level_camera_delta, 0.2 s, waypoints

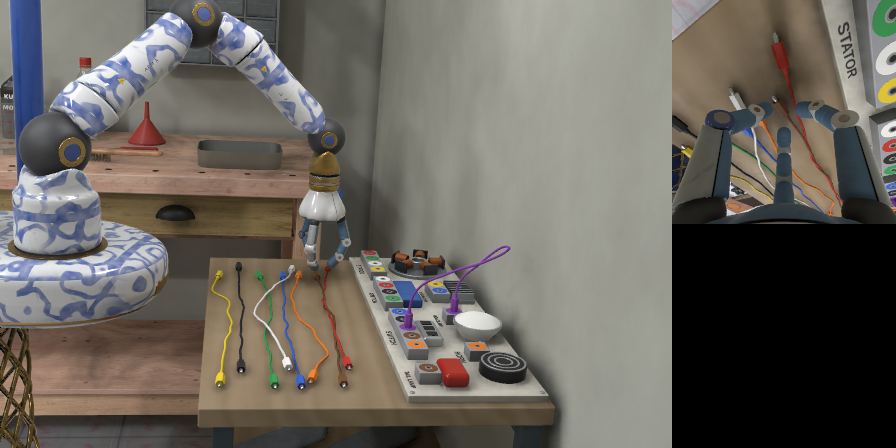R -2 523 1577, 0 100 0, 63 0 -77, 30, tips 0 -23 147, 20 12 147, -20 12 146. Base. Camera 562, 2 27 96, 100 -6 0

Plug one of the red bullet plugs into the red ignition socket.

R491516499500500500494t500503499i497498499m502498499 B500500500
